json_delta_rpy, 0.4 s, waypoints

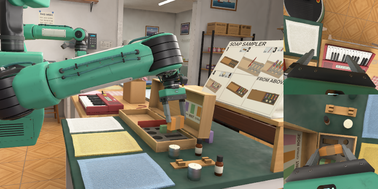R 650 -91 113, 9 -28 -96, -96 -27 -1, 74. L 339 468 239, 0 0 -100, 0 100 0, 110. Base. Camera 153 -957 379, 36 92 -17, 93 -36 5

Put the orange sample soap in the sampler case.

{"right": {"position": {"x": 8.9, "y": 27.8, "z": -19.6}, "rotation": {"roll": 0.0, "pitch": 0.0, "yaw": -13.9}, "grip": 0.62}, "left": {"position": {"x": 0.2, "y": 0.1, "z": -0.1}}, "base": {"forward": -0.1, "left": 0.0, "turn_left": 0.0}}
